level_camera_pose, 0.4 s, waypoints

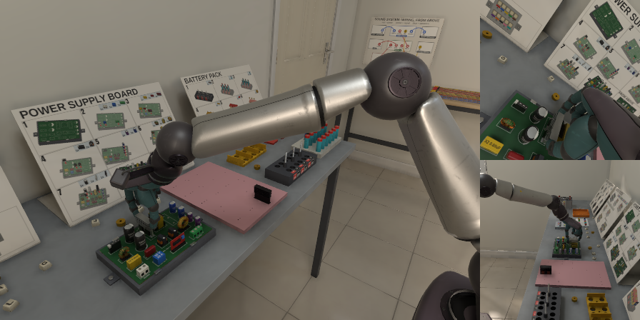R -205 405 513, -2 100 -1, -79 -1 61, 29, tips 15 16 124, 15 75 125, 6 45 62, -10 42 56, -22 42 51. Base. Camera 1251, 1 45 89, 100 -2 0
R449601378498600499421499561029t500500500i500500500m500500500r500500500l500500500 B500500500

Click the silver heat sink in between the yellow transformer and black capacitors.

R449602378498600499421499561014t501513498i502486498
